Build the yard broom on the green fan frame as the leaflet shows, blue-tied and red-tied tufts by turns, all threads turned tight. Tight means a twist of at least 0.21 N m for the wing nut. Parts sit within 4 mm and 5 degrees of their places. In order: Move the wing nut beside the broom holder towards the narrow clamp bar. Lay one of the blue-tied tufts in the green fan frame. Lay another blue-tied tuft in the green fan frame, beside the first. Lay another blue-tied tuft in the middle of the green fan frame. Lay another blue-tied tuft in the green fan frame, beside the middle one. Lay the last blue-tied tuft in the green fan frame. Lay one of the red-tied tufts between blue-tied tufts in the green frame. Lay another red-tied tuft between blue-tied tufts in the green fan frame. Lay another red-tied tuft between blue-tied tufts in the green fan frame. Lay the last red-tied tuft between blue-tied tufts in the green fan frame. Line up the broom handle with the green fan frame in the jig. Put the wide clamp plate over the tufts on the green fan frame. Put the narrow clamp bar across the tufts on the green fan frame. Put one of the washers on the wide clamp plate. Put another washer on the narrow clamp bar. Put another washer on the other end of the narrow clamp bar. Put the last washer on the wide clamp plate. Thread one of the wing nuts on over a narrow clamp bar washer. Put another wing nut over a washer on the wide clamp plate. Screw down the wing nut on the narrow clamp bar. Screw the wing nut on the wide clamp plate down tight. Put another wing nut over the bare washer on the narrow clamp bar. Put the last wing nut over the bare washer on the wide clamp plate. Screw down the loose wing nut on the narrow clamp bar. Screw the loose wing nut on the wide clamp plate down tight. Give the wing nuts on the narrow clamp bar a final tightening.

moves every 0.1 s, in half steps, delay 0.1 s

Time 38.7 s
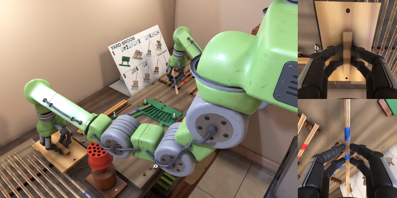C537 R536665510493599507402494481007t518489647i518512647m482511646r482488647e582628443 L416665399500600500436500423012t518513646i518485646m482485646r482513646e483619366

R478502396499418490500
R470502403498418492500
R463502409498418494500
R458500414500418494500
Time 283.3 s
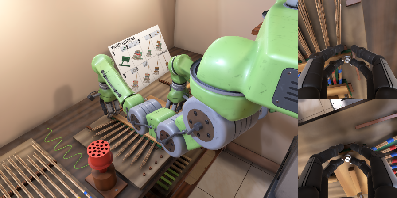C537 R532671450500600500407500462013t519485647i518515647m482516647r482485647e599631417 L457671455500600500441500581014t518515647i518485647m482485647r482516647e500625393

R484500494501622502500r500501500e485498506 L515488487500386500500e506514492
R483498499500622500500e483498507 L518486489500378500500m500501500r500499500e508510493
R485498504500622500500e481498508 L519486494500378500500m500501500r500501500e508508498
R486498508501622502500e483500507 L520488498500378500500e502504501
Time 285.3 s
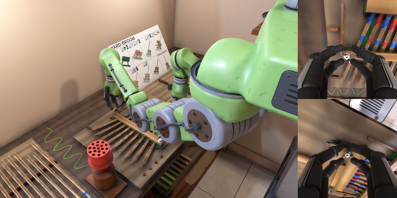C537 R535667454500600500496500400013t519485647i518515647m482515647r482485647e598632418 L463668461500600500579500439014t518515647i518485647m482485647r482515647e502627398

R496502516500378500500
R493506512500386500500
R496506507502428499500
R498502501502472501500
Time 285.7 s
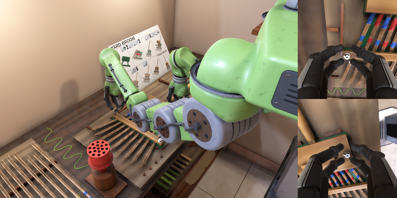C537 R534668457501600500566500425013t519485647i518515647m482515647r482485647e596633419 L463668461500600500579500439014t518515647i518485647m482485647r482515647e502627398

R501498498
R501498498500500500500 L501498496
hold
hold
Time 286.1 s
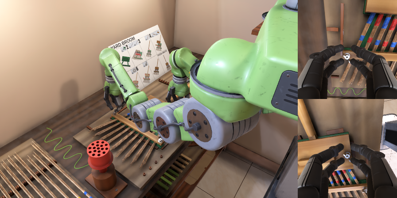C537 R534668457500600500567500426013t519485647i518515647m482515647r482485647e596633419 L463668461500600500579500439014t518515647i518485647m482485647r482515647e502627398

R504512493500550500500 L506512492500550500500
R508524485500600500500 L511524486500600500500
R508520479500620500500 L511520482500618500500
R504508478501622502500e514488492 L507506481501620502500e502508493
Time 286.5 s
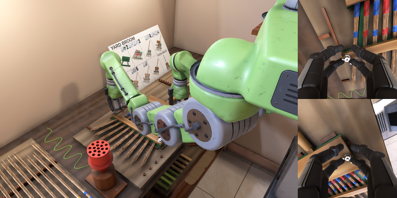C537 R535671454500600500516500401013t519485647i518515647m482515647r482485647e599632418 L464671459500600500533500406014t518515647i518485647m482485647r482515647e504630396

R498502480501620502500e507496496 L502502479500622500500e502506493
R494502481500620500500e500500500 L498502480500622500500e500504494
R491502484500622500500e494502502 L494502481500620500500e500504494
R490500486498622501500e492500502 L491500482500620500500e498502494
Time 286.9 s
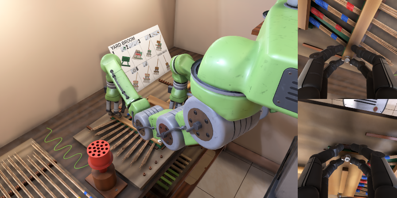C537 R534672451500600501433501426013t519485647i518515647m482515647r482485647e599632417 L464672455500600500448500415014t518515647i518485647m482485647r482516647e504632393

R486500489498622501500 L489500484500622500500r500499499
R483500492500622500500e487498506 L486500489500618500500e497500497
R484500494500622500500 L490500493500592500500r500498499
R484498501501622502500e483504507 L493498496500560500500
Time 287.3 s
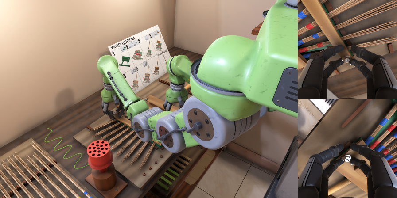C537 R530672449501600500400500506013t519485647i518515647m482516647r482485647e597630418 L461672453500600501402500479014t518515647i518485647m482485647r482516646e503632392

R485498504501622502500m500498500e481506508 L497498497500532500500
R486498508501622502500m500498499e481504508
R488498510501622502500e484500509
R493498510501606502500m500497499e486502508 Lm500501499r500497500
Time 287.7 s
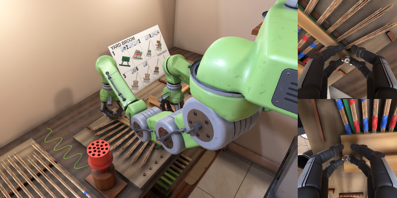C537 R527672451500600501442500582013t519485647i518515647m482516647r482485647e594631419 L460672453500600501400500493014t518515647i518485647m482484647r482516647e502632392

R501494502500522500500e493508504
R507490490500432500500m500497499 Lr500496499
R512488484500388500500
R517488487500378500500m500500499
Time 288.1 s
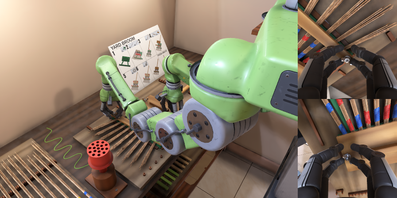C537 R527670451500600500431500573013t519485647i518515647m482514646r482485647e593632420 L460672453500600501400500492014t518515647i518485647m482484646r482516647e502632392

R519488492500378500500m500501501e511498495
R519488494499380498500e512492497 Lr500496499
R518488499499378498500m500501501e510492497 Lm500502500
R520490503500378500500e508498498
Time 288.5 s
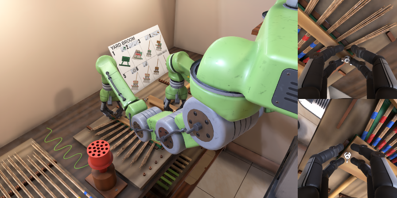C537 R531668449500600500402500481013t519485647i518515647m482515647r482485647e597632418 L460672453500600500400500492014t518515647i518485647m482484646r482516647e502632392

R517492508500378500500e506498498
R515494510501378498500e502496499
R512498513501378498500e499496502
R508500514500380500500e497500503 Lm500502499r500495499
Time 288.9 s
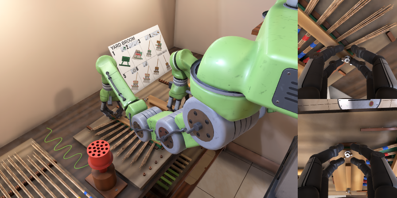C537 R535667452500600500454500411013t519485647i518515647m482515647r482485647e598632418 L460672453500600501400500492014t518515647i518485647m482485647r482516647e502632392

R504500515500380500500e493500504
R501498516500378500500e490500507
R496502516502378499500e486504508 Lr500495498
R494508514502386499500e486510508
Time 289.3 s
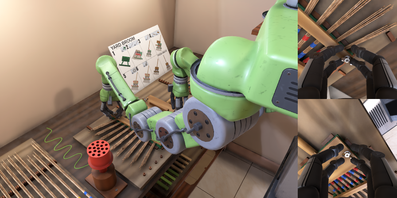C537 R535667455500600500541500409013t519485647i518515647m482515647r482485647e597632419 L460672453500600501400500492014t518515647i518485647m482485647r482516647e502632392

R496506507500428500500e491508505 Lm500503499
R499500502500474500500 Lr500495498
hold
hold
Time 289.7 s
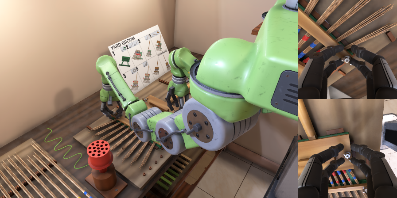C537 R534668457500600500567500426013t519485647i518515647m482515647r482485647e595633420 L460672453500600501400500492014t518515647i518485647m482485647r482515647e502632392

R505512490501550502500 L496498499500544500500
R510524483501600502500 L488498501500586500500
R507520481500620500500 L487498504501604502500
R503508480500620500500e512488492 L489498505501602502500
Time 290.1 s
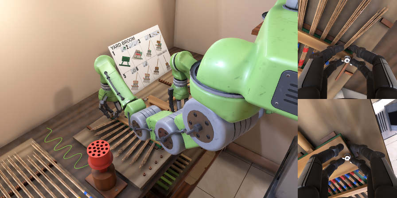C537 R535671454500600500516500401013t519485647i518515647m482515647r482485647e599632418 L458672453500600500408500540014t518515647i518485647m482485647r482516647e501630393

R499502482500622500500 L491498505500580500500r500494499
R495502483500622500500e502500499 L495498504500554500500
R493502483500622500500e494508502 L498498501501528502500r500493498
R489500484501622502500m500499499e492508502
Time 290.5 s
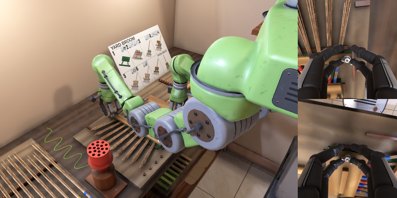C537 R534672451500600501433501426013t519485647i518515647m482516647r482485647e599632417 L457672454500600500433500574014t518515647i518485647m482484647r482516647e500628394

R486498489501622502500e489500505 L502498499500504500500r500492498
R483498492498622501500r500500499e485498506 Lm500504500
R482498497498622501500e483496507 Lr500492498e503484495
R485498500501606502500m500498500e485498506 Lm500505499r500492497
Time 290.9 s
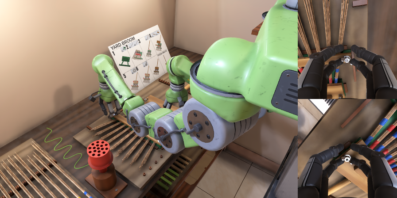C537 R530672449500600500400500506013t519485647i518515647m482516646r482485646e597631418 L457672455500600500434500575014t518515647i518485647m482484647r482515647e500627394

R499494498501522502500e494504502 L503500497
R513490496500432500500 Lm500505498e501496498
R521488500500388500500r500501501 Lm500505498
R520488503500380500500m500501500
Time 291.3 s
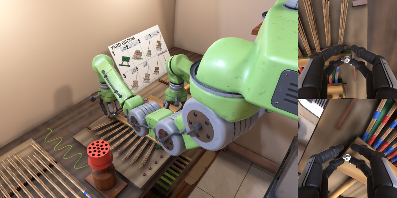C537 R531670449500600500402500481013t519485647i518515647m482514647r482485646e598633418 L457672454500600500434500575014t518515647i518485647m482485647r482515647e500627393

R517488508500378500500m500501500e500504500
R514486511501378498500e498496501
R512488513501378498500e497494503
R508490514500378500500e495496504
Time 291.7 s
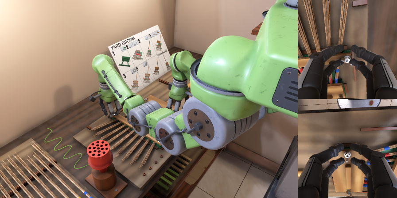C537 R534668452500600500454500411013t519485647i518515647m482515647r482485647e598633418 L457672454500600500434500575014t518515647i518485647m482485647r482515647e500626393

R505492517500378500500e491496505 Lm500505498r500492497
R501494516502378499500e488496508
R496496516502380499500e486498508
R494498514502380499500e484500509
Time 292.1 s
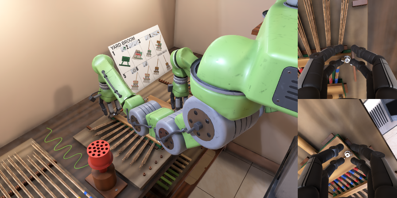C537 R535667455500600500530500405013t519485647i518515647m482515647r482485647e597632418 L457672454500600500434500575014t518515647i518485647m482485647r482515647e500626393

R491500511502378499500e482500509
R488500510500378500500e484502509 Lr500492497
R485504506500378500500e482506509
R484506503500386500500e484508509
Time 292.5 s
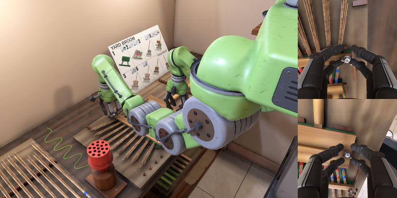C537 R532667458500600500593500463013t519485647i518515647m482515647r482485647e594632420 L457672454500600500434500575014t518515647i518485647m482485647r482515647e500626393

R489504499501428502500e491506505
R498500499501472502500
hold
hold
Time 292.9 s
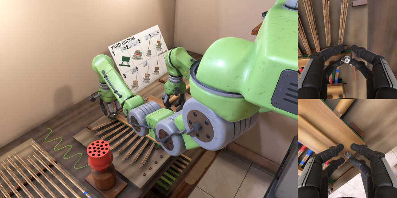C537 R530668458500600500600500507013t519485647i518515647m482515647r482485647e592633421 L457672454500600500434500575014t518515647i518485647m482485646r482515647e500627393

R511514495500552500500 L499498502500540500500
R519526494500600500500 L496498509500578500500
R519520494500610500500 L497498511502594499500
R514506492500600500500 L500498513502594501500
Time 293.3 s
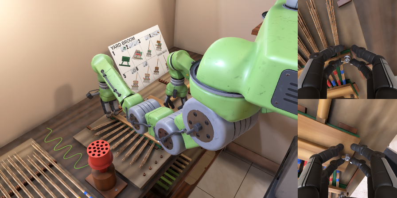C537 R533671458500600500588500453013t519485647i518515647m482516647r482485647e596633419 L456672456501600500470500595014t518515647i518485647m482482647r482519647e500624395

R513502488500594500500m500499500e514488492 L498498509501578502500m500508498r500487496
R511500486500594500500r500500499e512500492 L495498504501552502500m500509498r500488496
R509502487500594500500e509506495 L494498500501528502500
R504502486499594498500r500502499e507506496 Lm500507498r500499500
